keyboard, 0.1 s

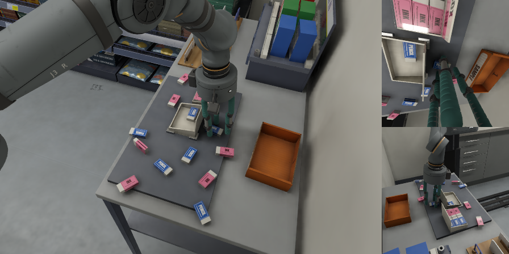R 101 595 477, 13 99 -7, 82 -7 56, 44. Camera 1483, 3 78 62, 100 -4 0

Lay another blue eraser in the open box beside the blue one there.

> x17
